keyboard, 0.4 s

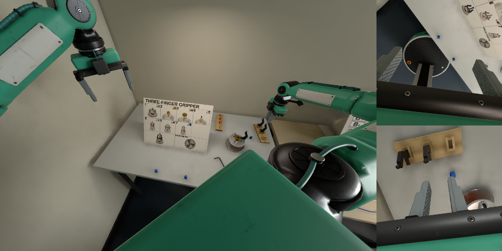R 496 541 557, -1 100 0, -9 0 -100, 26. L -258 236 379, 0 100 0, 82 0 57, 110. Base. Camera 706, 0 73 68, 100 0 0

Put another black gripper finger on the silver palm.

R> d25 f30 w15 q1
